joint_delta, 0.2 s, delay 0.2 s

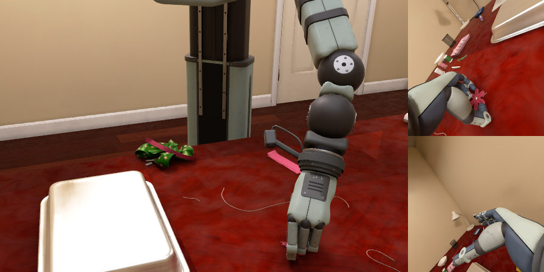R joints 143 30 10 142 -59 57 -5, 488 -80 429, 51 86 -6, 86 -51 8, 81, tips 13 -10 103, 18 89 104, 3 90 105, -11 90 102. L joints 86 25 -12 48 -26 2 -1, 613 427 -2, 4 -10 -99, -99 -13 -3, 22, tips 13 -14 90, 14 -61 92, 5 -36 62, -8 -34 55. Torso joints 753. Camera 1124 526 395, -83 -39 -40, -43 90 0

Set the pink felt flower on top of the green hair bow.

R501500500501501500501500 L513499495518500505496495t500497500i501504499m500500497r500500497
